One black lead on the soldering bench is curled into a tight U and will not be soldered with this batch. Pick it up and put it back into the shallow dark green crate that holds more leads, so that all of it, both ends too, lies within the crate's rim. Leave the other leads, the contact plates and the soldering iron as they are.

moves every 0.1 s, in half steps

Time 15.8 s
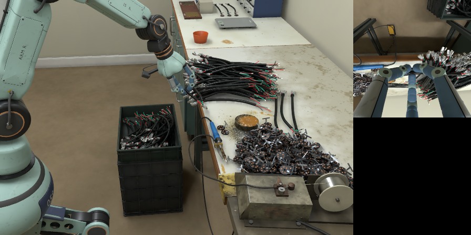C532 R505642523540591511536474589009t500489646i511504645m486508647e421538472

R393500521t500507497i491497496m511494495
R395508526502496502500t500508496i490496495m512493494
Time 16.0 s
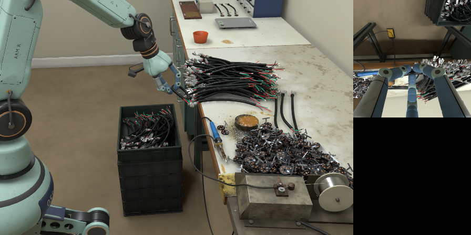C532 R491642525539591512536473589009t500489646i510504645m487508647e415536469

R400518540504494504500t500509496i489495494m514492493
R408526554506494506500t500509495i488494493m514491492
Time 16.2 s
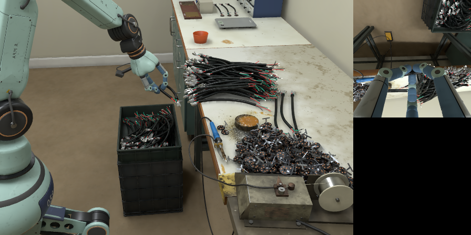C532 R480644530538591514534472590008t500490646i510504645m487508646e412534468

R425536569506494506500
R439546581504492504500t500509495
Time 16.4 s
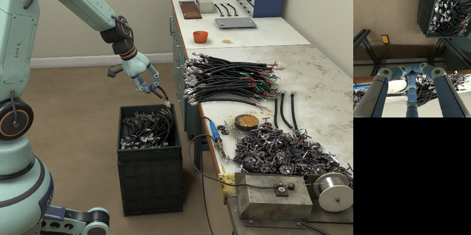C532 R473648538536592517532470590008t500490646i510504645m487508646e412535470

R456554586504492506500
R468556589506492506500
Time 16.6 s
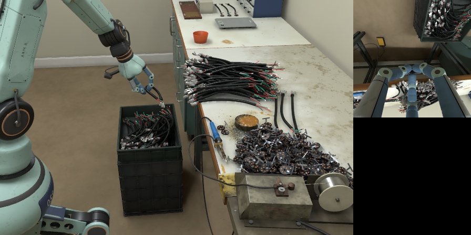C532 R468654548534592519531470590008t500490646i510504645m487508646e415537476

R474556591508492504500
R474556591508490504500
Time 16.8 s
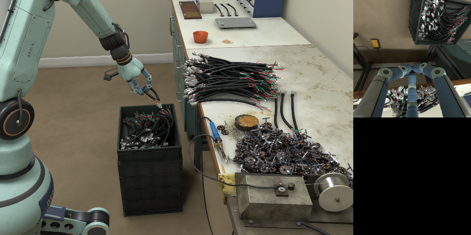C532 R465660557533592522528468590008t500490646i510504645m487508646e419540484

R476556591508490506500
R478556593508490506500
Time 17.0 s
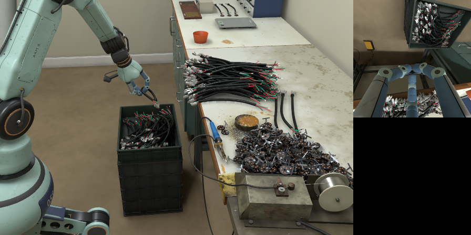C532 R462666567530592526526466591008t500490646i510504645m487508646e421545492

R476556593508490504500
R476556591508490504500
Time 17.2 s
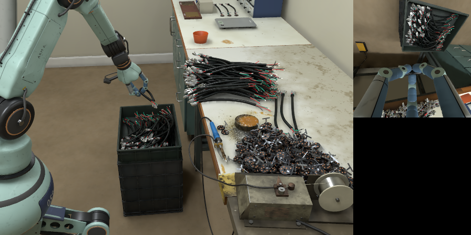C532 R460671575528592528524465591008t500490646i510504645m487508646e423550500

R478556593508490504500
R480556593508492504500
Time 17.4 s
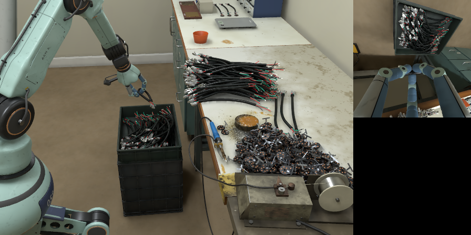C532 R458677585526591531521463591008t500490646i510504645m487508646e424556508

R478556593508492504500
R478554591508490504500
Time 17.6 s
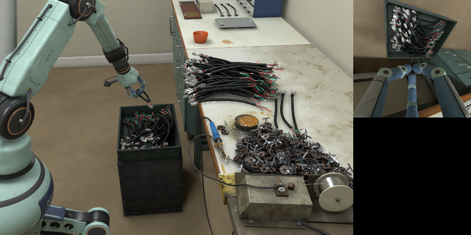C532 R454685597523591535518461590008t500490646i510504645m487508646e425563516

R478554591508490504500
R480556591508492504500
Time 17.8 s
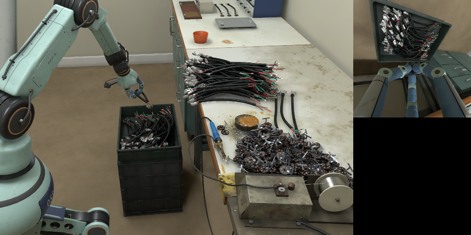C532 R451690607520590538516459590008t500490646i510504645m487508646e425570522

R480558591508492504500
R480562589506492504500
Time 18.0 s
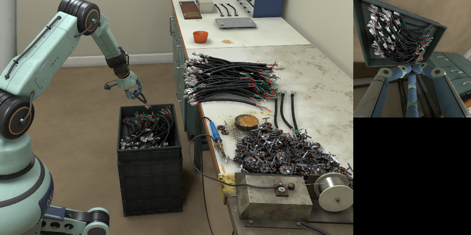C532 R449697617518590540514457589008t500490646i510504645m487508646e424578529

R481570583506492504500
R483578577508494502500
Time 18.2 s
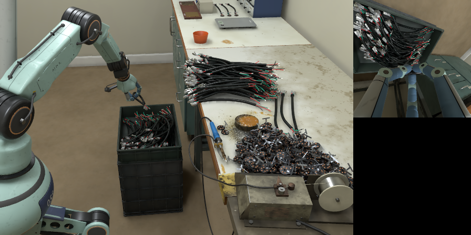C532 R447703624516590541513457589008t500490646i510504645m487508646e423588535

R487586567508494502500
R490592556506494502500
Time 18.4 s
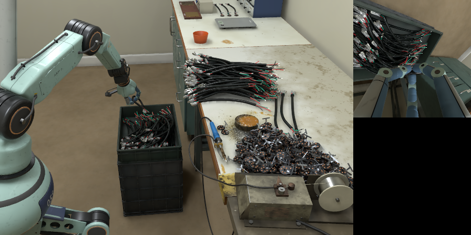C532 R445712631514589544511455588008t500490646i510504645m487508646e422599539

R494594544504496502500
R495596534
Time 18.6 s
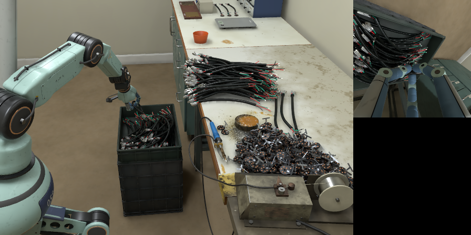C532 R443722636512589545510454588008t500490646i510504645m487508646e420611543

R499590522
R503582512
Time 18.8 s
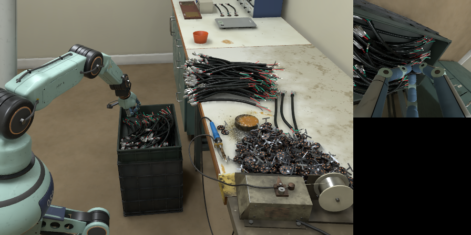C532 R443734639512589545510454588008t500490646i510504645m487508646e419623544

R504572506
R502562504
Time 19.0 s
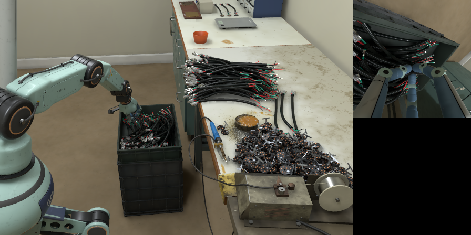C532 R443742639512588545510454588008t500490646i510504645m487508646e418632544

R502552502
R502542500m514492492
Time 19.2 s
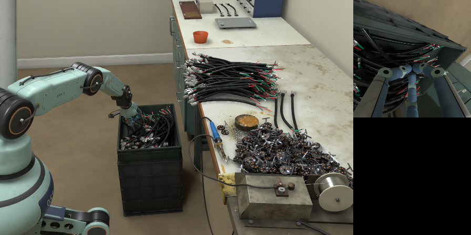C532 R443747640512588545510454588008t500490646i510504645m487508646e416639543

R502532500
R502524500
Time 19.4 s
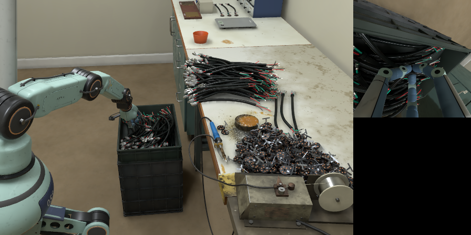C532 R443750640512588545510454588008t500490645i510504645m487508646e415644543

hold
R500504498
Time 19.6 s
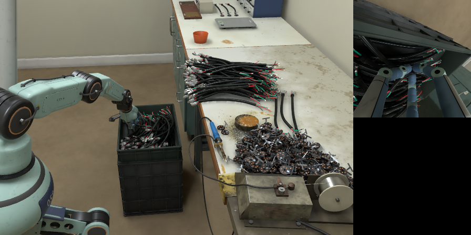C532 R443751640513588545510453588008t500490645i510504645m487508646e415647542

hold
hold
hold
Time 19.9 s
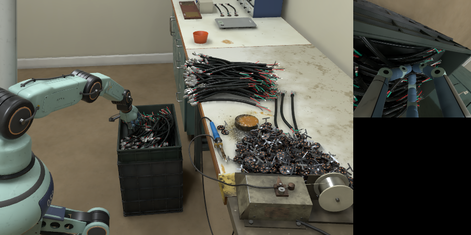C532 R443751640513588545510453588008t500490645i510504645m487508646e415646542

Rt500502498i494499496m508495495
Rt500490500i506506500m497502499
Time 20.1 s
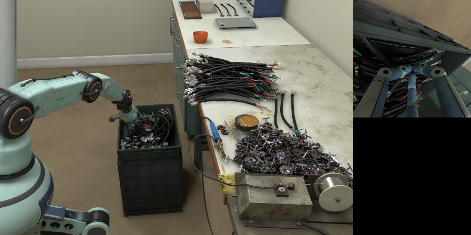C532 R443751639513588545510453588008t500490645i510504645m487508646e415646542

Rt500482501i514510501m489507500
Rt500480502i516512502m487508501
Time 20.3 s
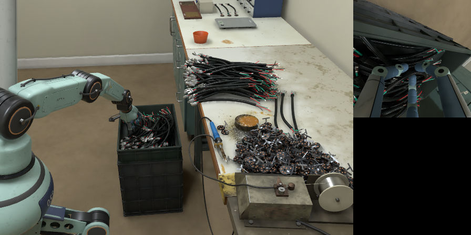C532 R443751639513588545510453588026t500478646i518510645m482511646e415646542

Rt500488501i513509502
Ri506504501m495502501
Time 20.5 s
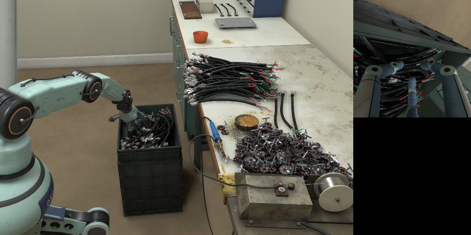C532 R443751639513588545510453588041t500471647i524514646m476514647e415646542

Ri501501500m499500500
R500498502
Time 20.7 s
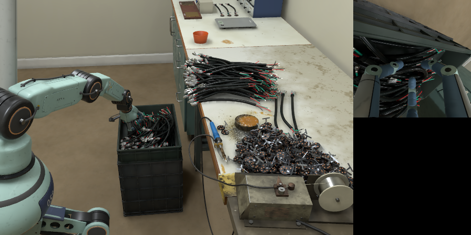C532 R443751639513588545510453588044t500470646i526515647m474515647e415646542

R500482500
R500464498t500494500i505503500m494503500
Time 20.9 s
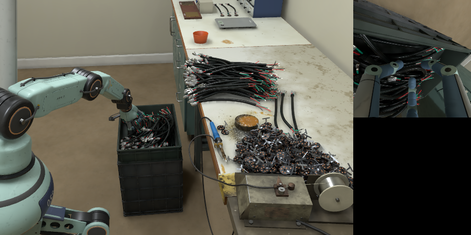C532 R443749639513588545510453588044t500470646i526515646m474515647e416644543

R500436496t500482500i516509500m484509500
R498416492t500475500i522512500m478513500
